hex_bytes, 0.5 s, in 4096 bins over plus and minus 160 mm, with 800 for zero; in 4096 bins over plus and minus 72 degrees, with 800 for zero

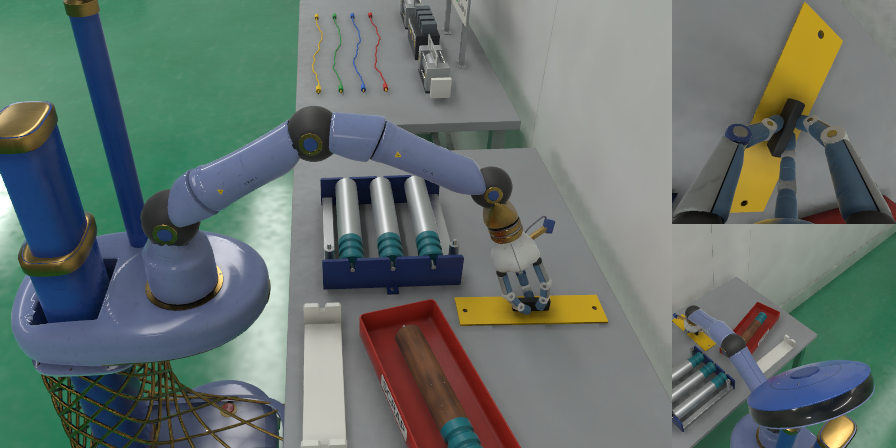R 356 883 919, 38 91 -19, -5 -18 -98, 16, tips 0 -9 148, 12 15 151, -13 15 151. Base. Camera 913, -1 60 80, 100 2 0

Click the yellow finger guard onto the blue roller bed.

8ED884385800800800FD1800800800800800800800800800800800800
